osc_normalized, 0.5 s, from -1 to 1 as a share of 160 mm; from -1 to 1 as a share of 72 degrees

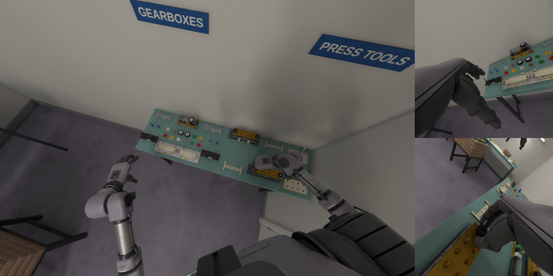R 240 -344 85, 1 -1 -100, 38 92 -1, 30, tips 15 24 124, 22 69 125, 5 69 125, -11 40 65, -27 38 59. L 436 276 231, 21 -9 -97, -94 24 -23, 96, tips 15 12 123, 26 -105 124, 5 -106 125, -16 -106 122, -40 -102 103. Base. Camera 213 -20 933, 34 -13 -93, -35 -94 0

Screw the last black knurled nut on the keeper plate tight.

[0.005, -0.012, 0.003, 0.002, -0.005, 0.761, 0.56, -0.001, 0.031, -0.001, 0.001, -0.019, 0.006, 0.000, -0.022, 0.004, 0.000, 0.000, 0.000, 0.000, 0.000, 0.000, 0.000, 0.000, 0.000, 0.000, 0.000, 0.000, -1.00, 0.000, 0.000, 0.000, 0.000, 0.000, 0.000, 0.000, 0.000, 0.000, 0.000, 0.000, 0.000, 0.000, 0.000, 0.000, 0.000, 0.000, 0.000]
